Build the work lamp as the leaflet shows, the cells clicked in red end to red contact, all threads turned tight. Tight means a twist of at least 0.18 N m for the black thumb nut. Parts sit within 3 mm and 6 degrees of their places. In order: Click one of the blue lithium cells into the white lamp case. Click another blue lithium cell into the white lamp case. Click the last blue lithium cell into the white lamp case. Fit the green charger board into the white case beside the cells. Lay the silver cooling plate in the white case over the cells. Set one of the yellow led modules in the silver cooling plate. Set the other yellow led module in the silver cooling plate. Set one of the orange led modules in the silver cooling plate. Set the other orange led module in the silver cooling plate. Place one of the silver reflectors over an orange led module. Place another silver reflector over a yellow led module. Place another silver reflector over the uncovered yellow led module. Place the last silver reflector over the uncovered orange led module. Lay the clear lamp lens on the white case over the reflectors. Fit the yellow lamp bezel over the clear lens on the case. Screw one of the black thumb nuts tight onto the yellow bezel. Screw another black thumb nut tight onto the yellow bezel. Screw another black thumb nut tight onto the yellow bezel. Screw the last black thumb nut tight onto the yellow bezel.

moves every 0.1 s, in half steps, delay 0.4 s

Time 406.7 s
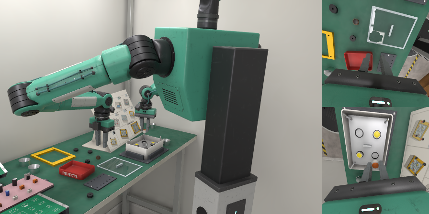C514 R486639633500600500403500526020e572549647 L442635564501600500587499450029e394564485

R503548497
R503550499501500503500
R503544499
R503530499
R503522499
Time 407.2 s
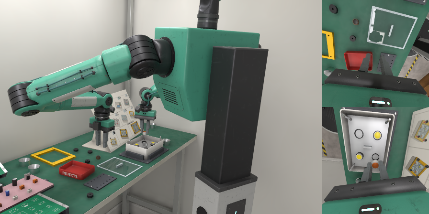C514 R487643632500600500403500526020e571553646 L442635564501600500587499450029e394564485

R503518499
R502510501
hold
hold
R503498499
